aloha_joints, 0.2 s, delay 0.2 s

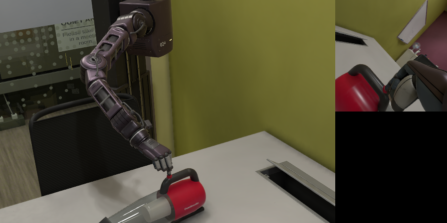R joints 13 77 -31 59 -49 23 132, 459 -596 162, 28 2 -96, 95 -18 27, 0, tips 18 37 67, 15 40 104, 5 36 63, -8 34 56, -19 33 50. Torso joints 706. Camera 1117 -1641 895, -48 78 -40, 86 50 -6
[0.224, 1.350, -0.537, 1.023, -0.852, 0.407, 2.309, 0.00, 0.018, 0.037, 0.067, 0.015, 0.040, 0.104, 0.005, 0.036, 0.063, -0.008, 0.034, 0.056, -0.019, 0.033, 0.050, 0.706]

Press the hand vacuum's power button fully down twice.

[0.270, 1.272, -0.533, 0.923, -0.870, 0.451, 2.243, 0.00, 0.018, 0.037, 0.067, 0.014, 0.040, 0.105, 0.005, 0.036, 0.063, -0.008, 0.034, 0.056, -0.019, 0.032, 0.051, 0.705]
